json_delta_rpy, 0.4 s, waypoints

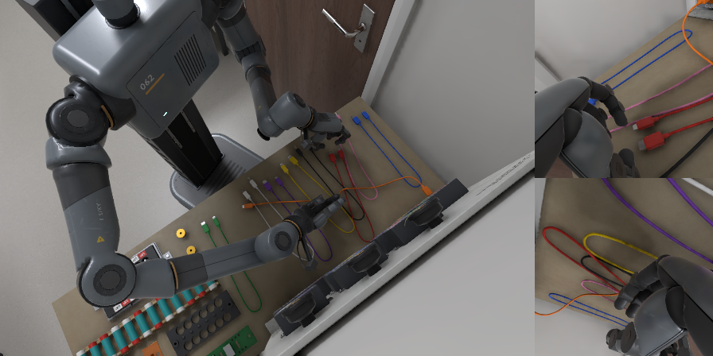R 568 18 87, 37 92 10, -19 18 -96, 25, tips 17 26 123, 25 67 125, 6 67 125, -13 40 67. L 455 168 36, 17 -12 -98, -53 -84 1, 15, tips 17 -24 107, 26 -68 109, 6 -44 75, -13 -40 67. Base. Camera 587 -229 911, -25 23 -94, 82 56 -8

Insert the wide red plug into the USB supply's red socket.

{"right": {"position": {"x": -0.8, "y": -0.2, "z": -0.2}, "grip": 0.27, "thumb": {"thumb_x": -0.4, "thumb_y": -0.7, "thumb_z": -0.1}, "index": {"index_x": 0.4, "index_y": -0.1, "index_z": 0.0}, "middle": {"middle_x": 0.0, "middle_y": 0.2, "middle_z": -0.2}, "ring": {"ring_x": 0.0, "ring_y": 0.0, "ring_z": -0.1}}, "left": {"position": {"x": 0.6, "y": 0.4, "z": -39.2}, "rotation": {"roll": 0.0, "pitch": 0.0, "yaw": 5.3}, "thumb": {"thumb_x": 0.0, "thumb_y": 0.6, "thumb_z": -0.3}, "index": {"index_x": 0.2, "index_y": -0.2, "index_z": -0.3}, "middle": {"middle_x": 0.0, "middle_y": 0.0, "middle_z": -0.2}, "ring": {"ring_x": -0.1, "ring_y": 0.0, "ring_z": 0.1}}}
